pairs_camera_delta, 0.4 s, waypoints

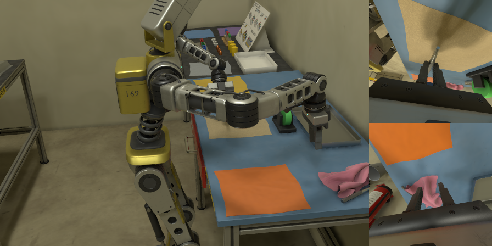R 428 62 1385, 16 88 44, -8 -44 90, 40. L 168 -55 1832, 11 97 -20, 99 -10 6, 13. Base. Camera 1713, -6 -90 -44

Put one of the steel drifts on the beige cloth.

R: position x=+0 y=+0 z=+0 rotation rx=+0.1 ry=-0.2 rz=-0.8 grip=-1 | L: position x=-14 y=+22 z=-18 rotation rx=+0.0 ry=+0.3 rz=+0.2 grip=-13 | base forward=+1 left=+0 turn_left=+0.0
